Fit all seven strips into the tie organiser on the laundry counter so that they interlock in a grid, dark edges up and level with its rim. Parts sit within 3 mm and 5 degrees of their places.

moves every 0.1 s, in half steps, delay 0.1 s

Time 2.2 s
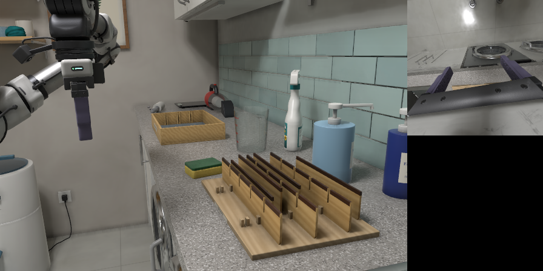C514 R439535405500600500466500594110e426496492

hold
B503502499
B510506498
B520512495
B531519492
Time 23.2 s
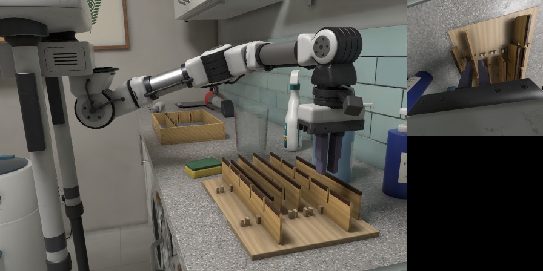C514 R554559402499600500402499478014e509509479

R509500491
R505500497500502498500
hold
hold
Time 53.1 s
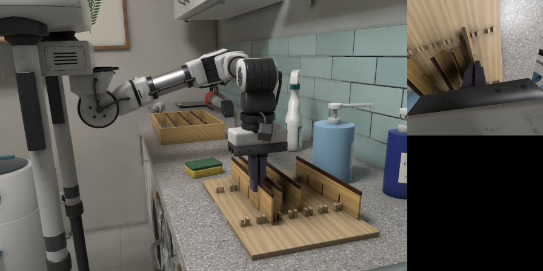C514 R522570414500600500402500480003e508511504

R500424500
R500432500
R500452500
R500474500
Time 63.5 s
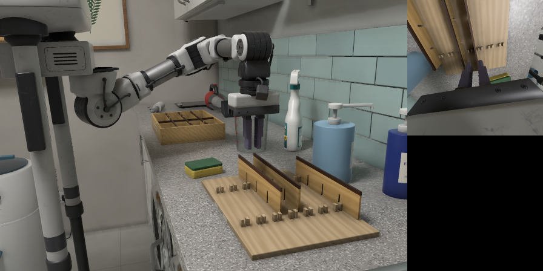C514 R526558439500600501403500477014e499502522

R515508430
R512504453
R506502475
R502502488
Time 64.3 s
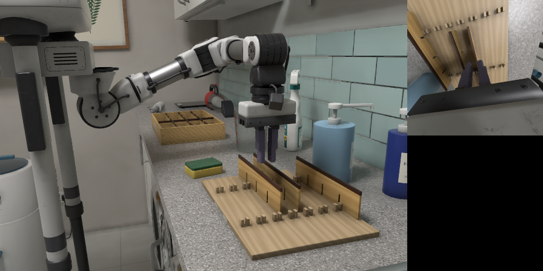C514 R528559425500600500402500479014e503503511

R498524500
R498538500
R498546498
R498548498
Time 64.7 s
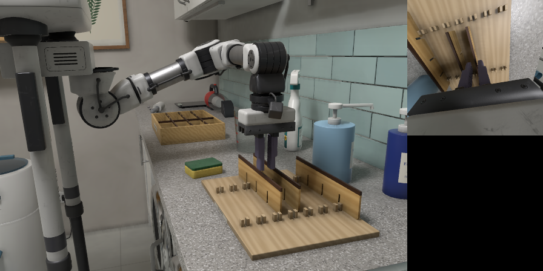C514 R528565425500600500402500479014e504505512

R498542500
R500530500500498500500
R500518500
hold
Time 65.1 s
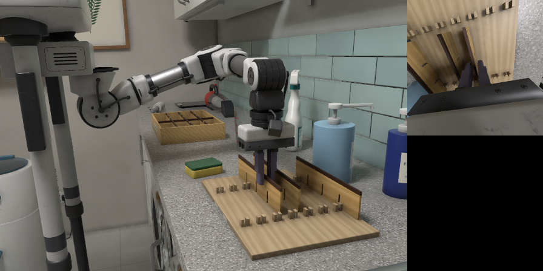C514 R528572424500600500402500478014e505509512

hold
hold
R500500500500500500486
hold
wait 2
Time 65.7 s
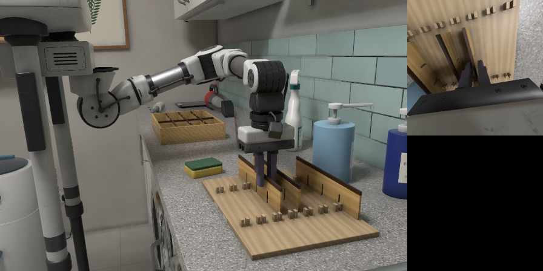C514 R528573424500600500402500478010e505509512

hold
hold
R500496500
R500486500
R500466500
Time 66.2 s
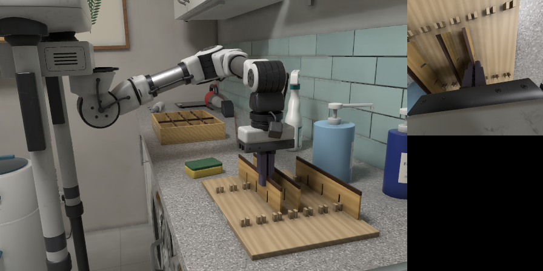C514 R528572424500600500402500478003e505509512

R500446500
R500430500
R500424500
R500432500e494482497
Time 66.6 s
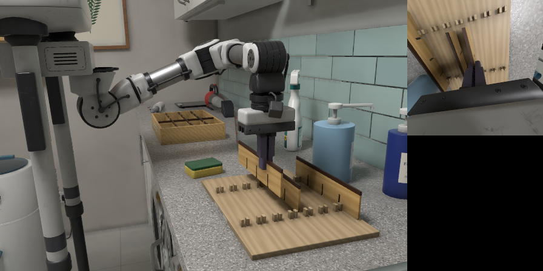C514 R528561424500600500402500478003e504505511

R500452500e501498496
R500474500e502506498
hold
hold
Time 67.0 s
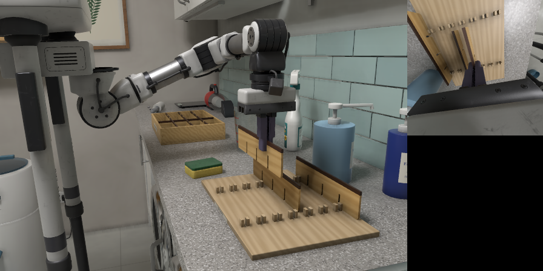C514 R528552424500600500402500478003e503503511

hold
R497494516
R494488536
R487476567
R479468592500496502500
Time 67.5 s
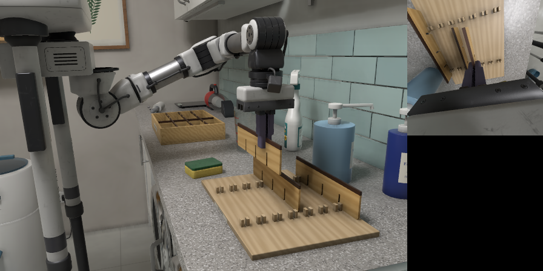C514 R527551427500600500402500478003e502502514

R477462608500488502500
R476460612500482502500
R476462612502478500500
R476462612502476500500
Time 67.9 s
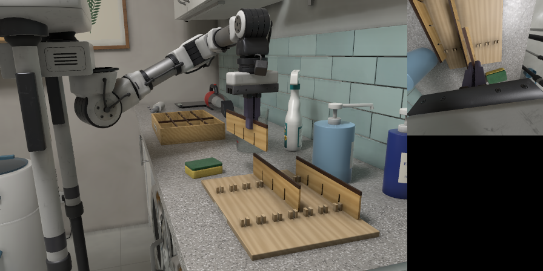C514 R523544447500600499404500471003e492500531

R476466614502474500500
R475468616500472502500
R475472616502468502500
R475476616502468502500
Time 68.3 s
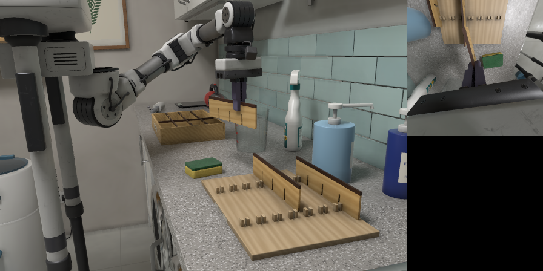C514 R518537473500600499412500453003e472498552

R475480618502466500500
R475484618500464500500
R475488619500464502500
R475492618500464502500
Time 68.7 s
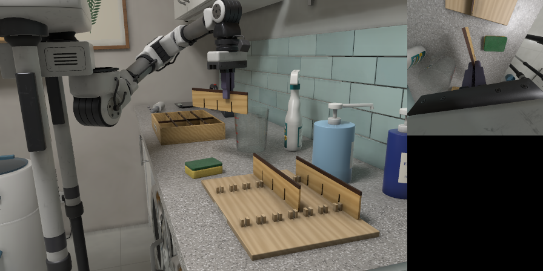C514 R514533494500600500424500435003e458500561

R475496618502462500500e413520537
R475498618502462500500e414516529
R473500617502462500500e402490515
R475500619502462500500e404484507
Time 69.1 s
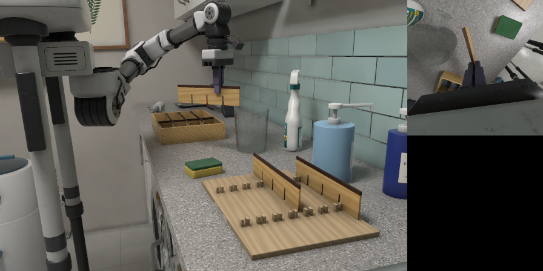C514 R509532517500600500443500418003e440503569

R475502618502462500500e418496505
R475506618500462500500
R475510618500464502500
R473512617502464502500
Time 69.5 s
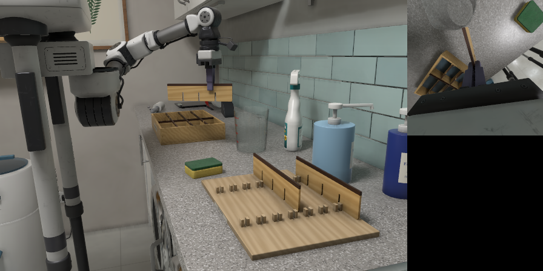C514 R504533541500600500467500406003e423503570

R475516616502466500500
R475520616502466500500e451488490
R475524616502468500500e457484489
R473526615502470500500e468498495
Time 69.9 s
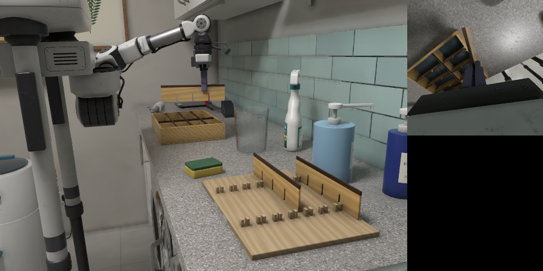C514 R499536565499600499491499400003e413505570

R476530614502474500500e481516503
R478534612502476500500
R478536612502478500500
R476538610502480500500
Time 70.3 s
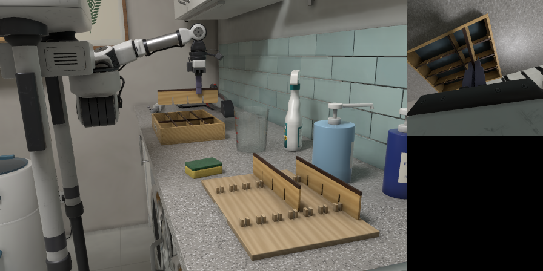C514 R493542591499600500512500401003e409507571

R477538608502486500500
R480534600502492500500
R485528579
R491520555
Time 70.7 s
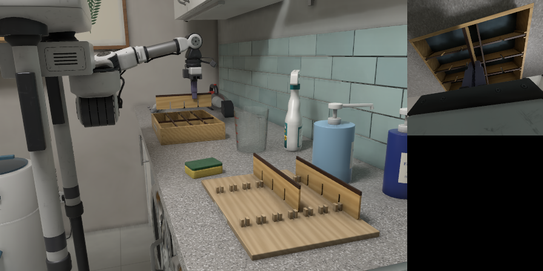C514 R489550612499600500521500402003e411512572

R495510532
R497506518
R501502506
hold
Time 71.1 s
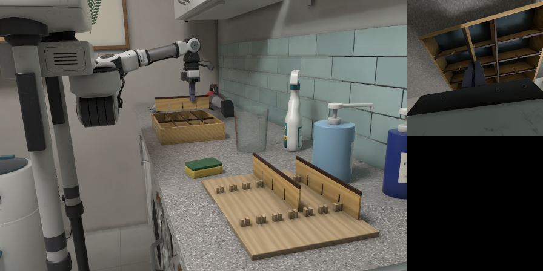C514 R487552618499600500521501402003e412512573

hold
hold
R500514498498500498500
R500528498
R500540500
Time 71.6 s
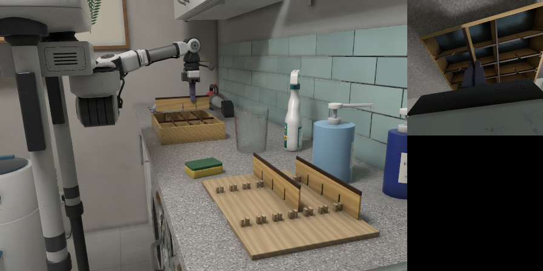C514 R488553618499600500521500402003e412513573

R500538500
R500538500
R498540500
R500546500
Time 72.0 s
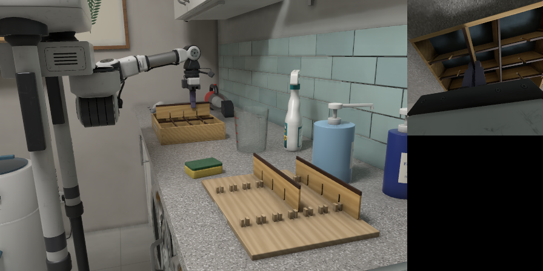C514 R488561618500600500521500402003e410518574

R500554500
R500550500
R500542498
R500530498
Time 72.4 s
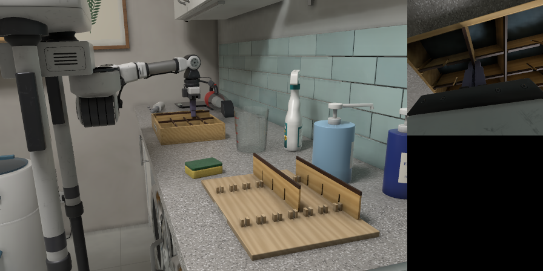C514 R487570618500600500521500402003e409522574

R500522500
R500512500
hold
hold
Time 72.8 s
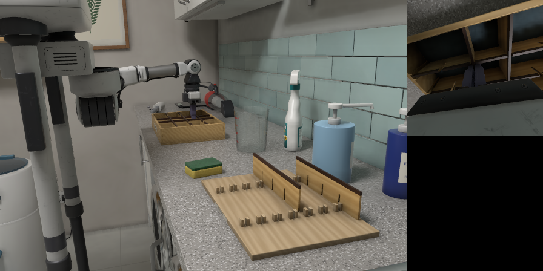C514 R488574618500600500521500402003e409524575

R500508500500500500511
hold
hold
hold
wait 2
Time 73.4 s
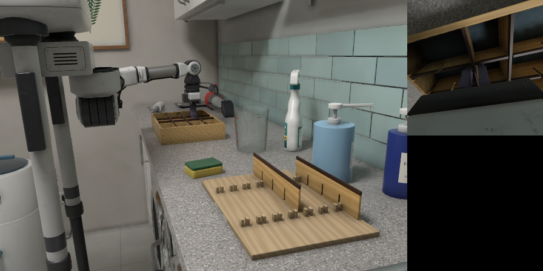C514 R488575618500600500521500402014e409524575

hold
R500490500
R500472502
R500442498
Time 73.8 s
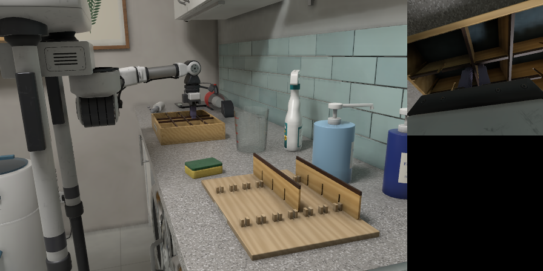C514 R488575618500600500521500402014e409524574

R503414492
R512412465498502500500
R519430430498508500500
R526454401500516500500
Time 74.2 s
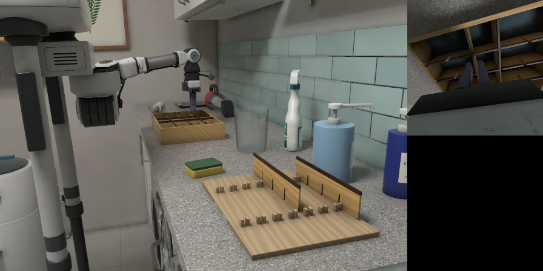C514 R488560615500600500521500402014e410516573

R530468389500520500500
R531476385500522500500
R533478386498524500500
R533480386498526500500
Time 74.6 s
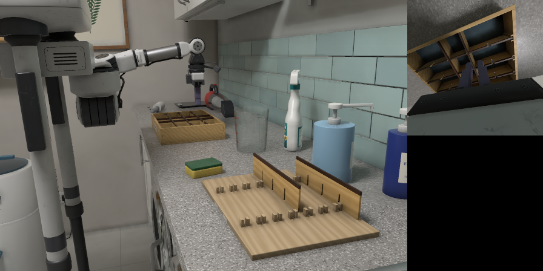C514 R494553594500600500508500400014e408512572

R533480386498528500500
R531484383498530500500
R531486383498532500500
R533488386500532500500
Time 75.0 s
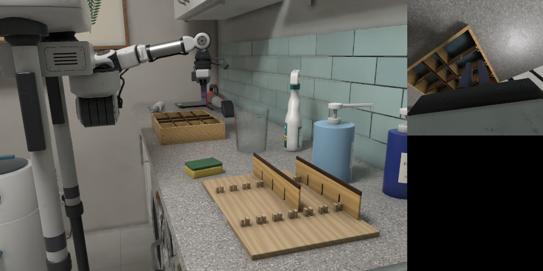C514 R500549571500600500489500401014e411508571

R533488384500534500500
R533490384498536500500
R533494384498536500500
R533496386498536500500
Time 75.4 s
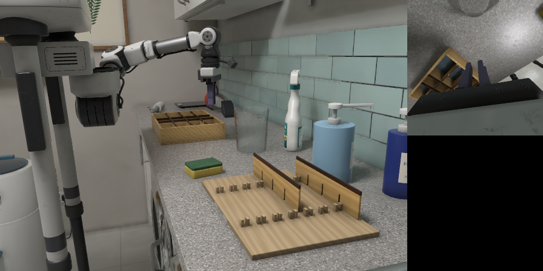C514 R506546548500600500466500406014e421506571

R531498383500536500500
R531500385500536500500
R531500383500536500500
R533500384498536500500
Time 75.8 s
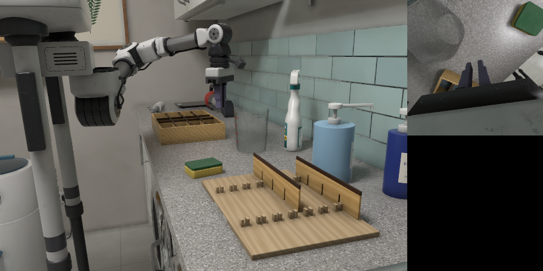C514 R512546524500600501443501418014e436503569

R533502384498536500500
R533506386498534500500
R531508385500534500500
R531510385500532500500
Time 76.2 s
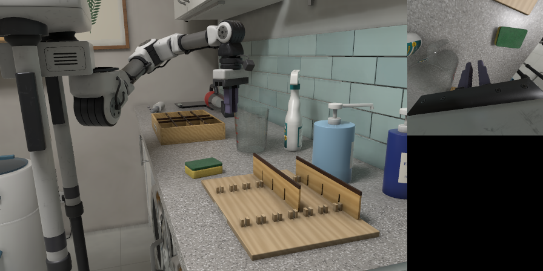C514 R519546501500600500425500434014e455501563

R531510385500532500500
R533514386498530500500
R533516386498530500500
R531520385498528500500
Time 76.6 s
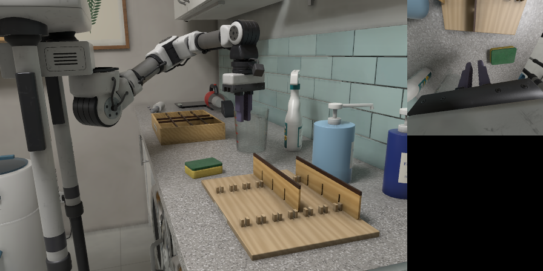C514 R526549475500600500411500455014e478500548

R530522387500526498500
R530524387500524498500
R530526387500522498500
R530526389498518500500
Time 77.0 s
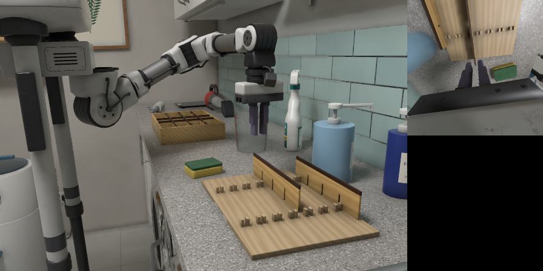C514 R531553455500600501405500470014e490501535

R529526393498512500500
R525522409500508500500
R520516428
R513510456
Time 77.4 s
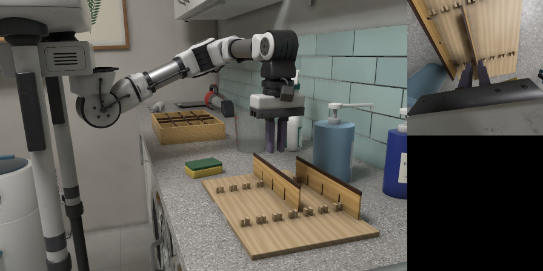C514 R537558431499600501402499480014e503504513

R508506475
hold
R503500496
hold
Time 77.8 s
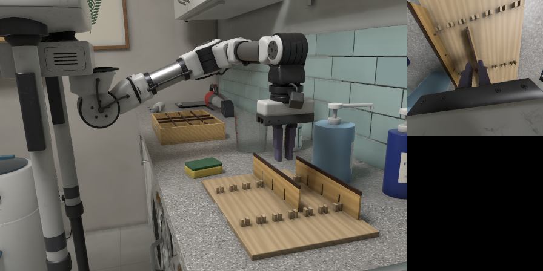C514 R538559427499600501402500480014e504505510

hold
R500502500
R498510500
R498522500
R498538502498498500500
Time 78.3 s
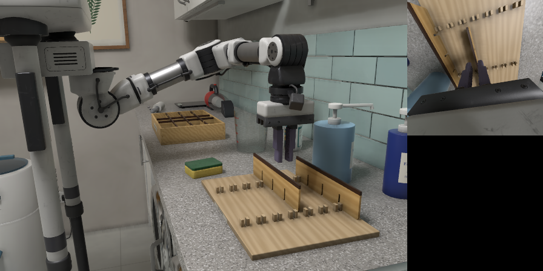C514 R538561427500600500402500480014e505505510

R500548502
R500548502
R500540498
R498530500
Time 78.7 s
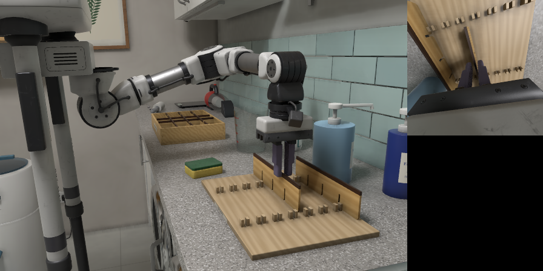C514 R538569427500600500402500479014e505509511

R498518500
R500508500
hold
hold
